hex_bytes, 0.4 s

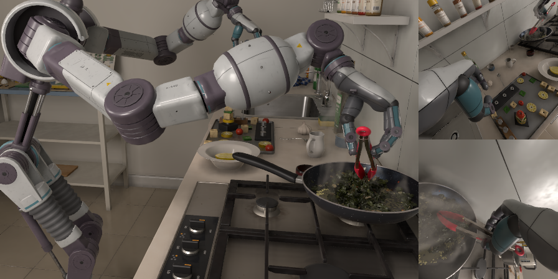R 331 281 788, -16 88 -45, 91 -4 -41, 22, tips 23 34 153, 30 77 154, 6 75 152. L 148 186 1612, -7 99 -16, -90 1 44, 7, tips 24 -38 133, 26 -78 135, 9 -54 93. Base. Camera 480, 0 32 95, 100 0 0

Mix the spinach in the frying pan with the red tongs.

800800800800800800EF8800800800800800800800800800800800800800800800F00800800800800800800800800800800800800
